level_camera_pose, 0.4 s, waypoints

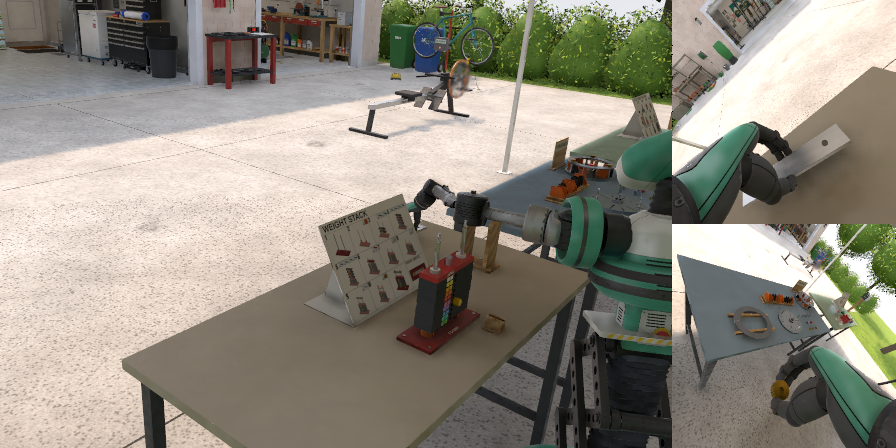R 1245 533 1968, 1 100 0, 6 -1 100, 23, tips 15 28 124, 24 66 125, 7 66 125, -10 43 56, -22 42 51. L 314 860 2135, 0 100 0, 73 0 -68, 26, tips 15 -27 124, 25 -67 126, 7 -68 125, -9 -41 57, -21 -40 52. Base. Camera 907, 2 37 93, 100 -5 0
R811633742501600500506499600023t500500500i500500500m500500500r500500500l500500500 L579715784500600500573500432026t500500500i500500500m500500500r500500500l500500500 B500500500

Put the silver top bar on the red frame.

R825636737501600500515500599008t501511497i499493498m500495498r500499500 L595705781500600500564500423011t505463484i497520493m498518492r499498499l500499499
